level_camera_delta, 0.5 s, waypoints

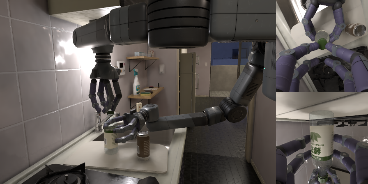R -116 284 725, -67 13 -73, 74 0 -68, 50, tips 22 -34 175, 22 35 175, -22 35 176, -22 -34 174. L -132 170 706, 0 100 0, 80 0 -60, 14, tips 22 17 175, 22 -16 175, -22 -16 175, -22 17 175. Camera 376, 0 15 99, 100 3 0

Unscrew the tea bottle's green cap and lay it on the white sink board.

R500500500500500500485t500508498i500487497m500488498r500513497 L500507500500500500504t500501500i500497501m500497500r500502501
